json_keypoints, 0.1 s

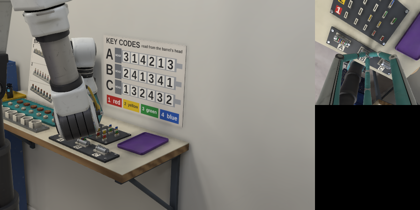R 381 25 48, 0 0 -100, -6 -100 0, 12, tips 0 -13 199, 10 6 199, -10 6 199. Camera -488 -880 524, 79 55 -28, 58 -82 3
{"arm": {"points": [381.1, 24.9, 168.4, 381.7, 40.8, 48.4, 379.8, 9.2, 48.4], "thumb": [0.0, -13.1, 199.4], "index": [10.3, 6.2, 199.3], "middle": [-9.9, 6.2, 199.0]}}

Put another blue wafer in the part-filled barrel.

{"arm": {"points": [414.2, 32.4, 172.0, 414.9, 50.6, 52.0, 412.7, 14.3, 52.0], "thumb": [0.0, -14.8, 199.3], "index": [11.9, 7.4, 199.1], "middle": [-11.9, 7.3, 198.9]}}
